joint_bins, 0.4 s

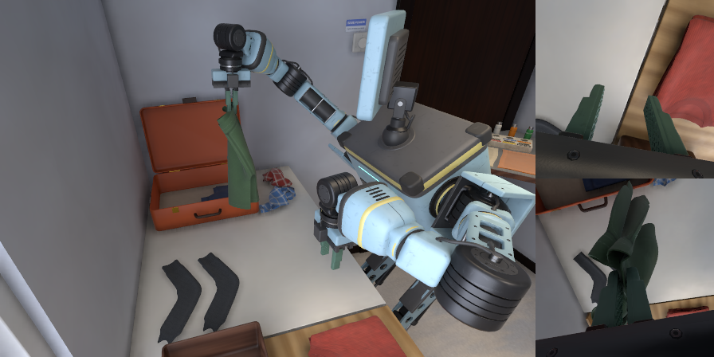R joints 167 32 -103 62 118 -116 -53, 527 -284 486, 7 0 -100, -99 8 -7, 7. L joints 137 40 -93 124 -74 89 -96, 395 140 197, 1 -1 -100, 0 100 -1, 44. Torso joints 367. Base. Camera 720 636 773, -27 -82 -50, -94 33 -3

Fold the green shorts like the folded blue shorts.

132 126 117 123 134 129 121 14 128 128 128 128 128 128 128 102 128 128 128 128
